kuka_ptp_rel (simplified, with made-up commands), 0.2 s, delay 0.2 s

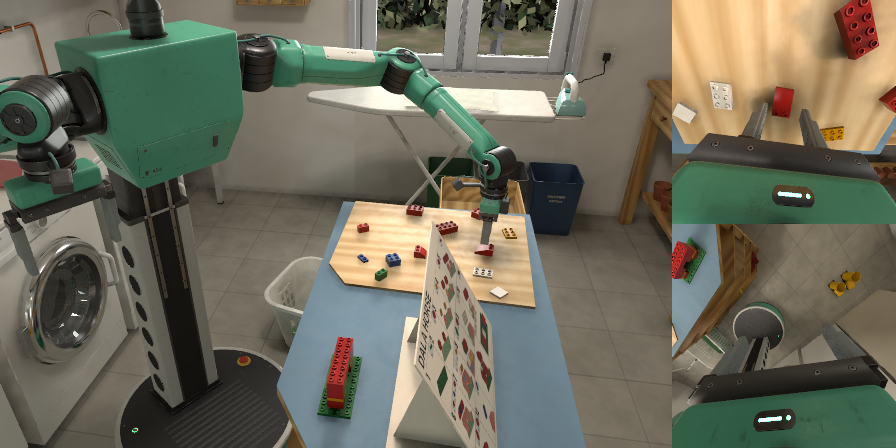R joints 123 74 -108 122 -74 97 -132, 445 -367 413, 0 0 -100, 0 -100 0, 110. L joints 71 66 -99 71 -89 64 -149, 572 597 64, -2 0 -100, -43 90 1, 48. Torso joints 781. Base. Camera 1193 -569 840, -62 60 -50, 71 71 -2

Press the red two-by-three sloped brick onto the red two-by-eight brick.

; hold
